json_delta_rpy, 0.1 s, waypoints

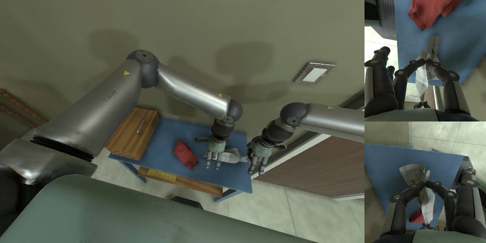R 445 -261 138, 1 0 -100, -98 -18 -1, 0, tips 0 -10 145, 23 85 142, 0 7 146, -23 78 145. L 420 -70 138, 0 0 -100, 99 10 0, 0, tips 0 10 146, 23 -78 145, 0 -7 148, -23 -78 145. Base. Camera 129 15 727, 60 14 -79, 23 -97 0

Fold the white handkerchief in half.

{"right": {"position": {"x": -37.1, "y": 5.7, "z": 53.9}, "rotation": {"roll": -0.1, "pitch": 0.5, "yaw": -3.5}, "thumb": {"thumb_x": 0.0, "thumb_y": 24.8, "thumb_z": -13.7}, "index": {"index_x": 0.0, "index_y": 4.4, "index_z": -2.5}, "middle": {"middle_x": 0.0, "middle_y": -34.2, "middle_z": -23.4}, "ring": {"ring_x": 0.0, "ring_y": 0.2, "ring_z": 0.0}}, "left": {"position": {"x": -24.7, "y": 7.3, "z": 54.0}, "rotation": {"roll": 0.1, "pitch": 0.3, "yaw": -0.3}, "thumb": {"thumb_x": 0.0, "thumb_y": -27.9, "thumb_z": -16.9}, "index": {"index_x": 0.0, "index_y": -0.4, "index_z": 0.2}, "middle": {"middle_x": 0.0, "middle_y": 39.7, "middle_z": -27.7}, "ring": {"ring_x": 0.0, "ring_y": 0.1, "ring_z": 0.1}}, "base": {"forward": -0.1, "left": -0.2, "turn_left": 0.0}}
